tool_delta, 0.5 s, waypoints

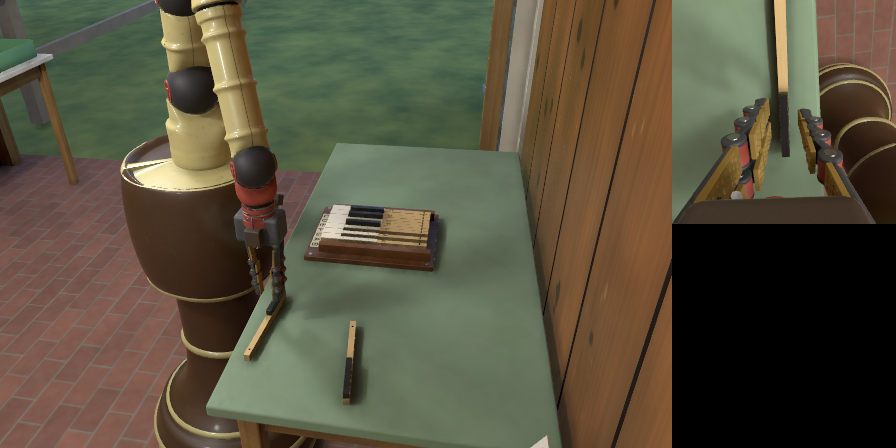R -165 736 970, 0 100 0, -96 0 27, 29. Base. Camera 1640, -2 52 85, 100 3 0

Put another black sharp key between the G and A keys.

R499500544500500501500 B500500500
